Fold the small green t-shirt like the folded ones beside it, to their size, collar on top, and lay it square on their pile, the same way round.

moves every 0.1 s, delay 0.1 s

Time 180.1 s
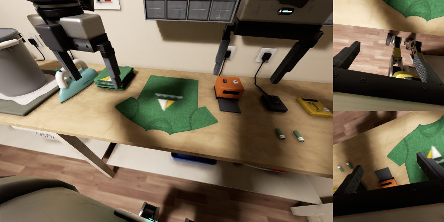C547 R547537315500600500404500529110e601495269 L459542318500600500596500471110e396489284 E517547

hold
E502510
E505534
E510562
E512579
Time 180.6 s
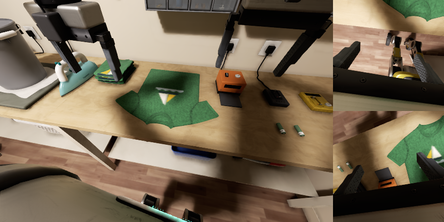C551 R548536315500600500405500531110e601494268 L460541320500600500595500469110e397488286 E517551

E512574
E508550
hold
hold
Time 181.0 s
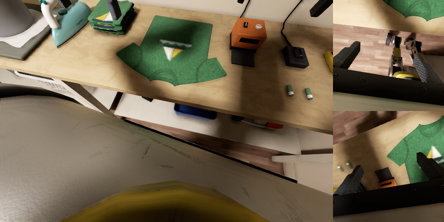C567 R551532317500600500406500535110e603490268 L464538326500600500594500465110e399485295 E520568

hold
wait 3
E499498
E492482
E482455
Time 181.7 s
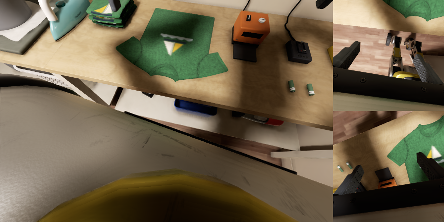C568 R551532317500600500406500535110e603490268 L465538326500600500594500465110e399485296 E520569

E473432
E470426
E477444
hold
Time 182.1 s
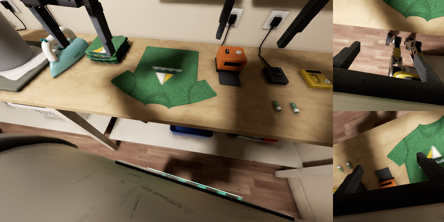C553 R543535318500600500403500525110e599493275 L455541318500600500597500475110e394488280 E514553

hold
hold
hold
hold
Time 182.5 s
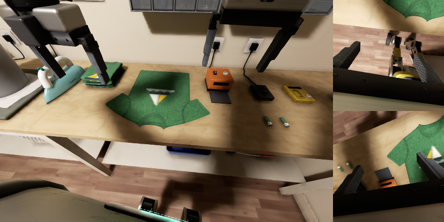C549 R540536319500600500402500522110e598494277 L453542315500600500598500478110e392489276 E512549

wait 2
B501500504
B502500512
B504500523
L499500500 B505500534
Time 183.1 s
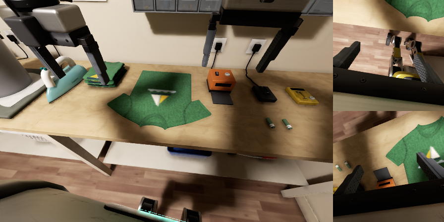C549 R540536319500600500402500522110e598494277 L453542315500600500598500478110e392489276 E512549

R499500501 B507500545
B509501554
R499500500 B510501561
L499501500 B511501567
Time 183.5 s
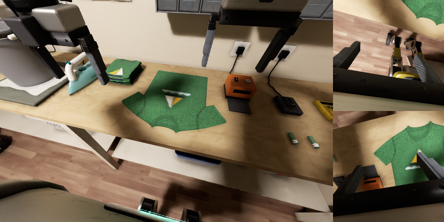C549 R540536319500600500402500522110e599494274 L453542315500600500598500478110e393489278 E512549

B512500573
B512501576
B512501578
R499500500 B512501578
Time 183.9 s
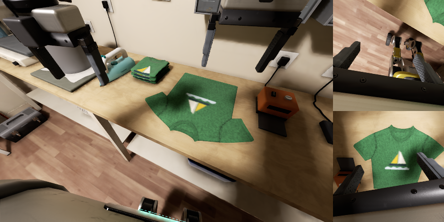C549 R540536319500600500402500522110e599494274 L453542315500600500598500478110e393489278 E512549

B512501576
B512501573
B511500568
B510500562
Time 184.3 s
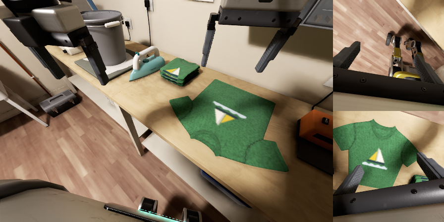C549 R540536319500600500402500522110e599494274 L453542315500600500598500478110e393489278 E512549

B509501555
R501500500 B508501546
B506500536
L501499500 B504500526
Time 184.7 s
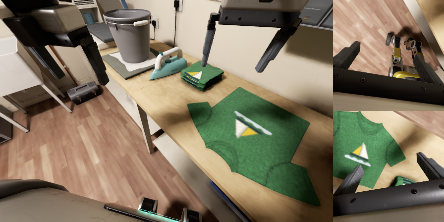C549 R540536319500600500402500522110e598494275 L453542315500600500598500478110e393489277 E512549

B502500515
R501500499 L501500500
B500500498
B500500495
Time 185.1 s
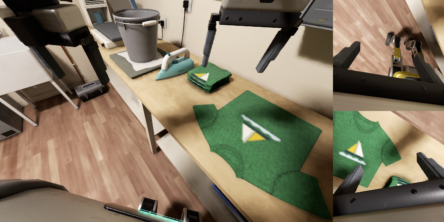C549 R540536319500600500402500522110e598494277 L453542315500600500598500478110e392489276 E512549

B501500494
B502500493
B502500491
B502500489
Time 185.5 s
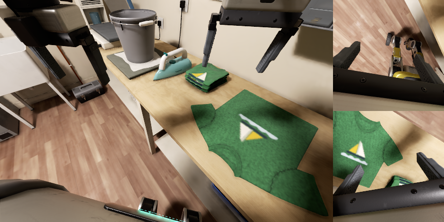C549 R540536319500600500402500522110e598494277 L453542315500600500598500478110e392489276 E512549

B502500487
B502500486
B502500485
B502500484
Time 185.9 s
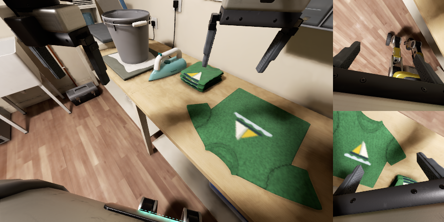C549 R540536319500600500402500522110e598494277 L453542315500600500598500478110e392489275 E512549

B503500483
B503500483
B503500483
B502500483
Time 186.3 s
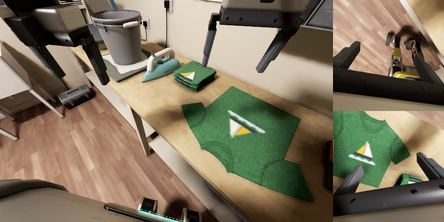C549 R540536319500600500402500522110e597494277 L453542315500600500598500478110e392489275 E512549

B502500484
B503500484
B503500485
B502500487
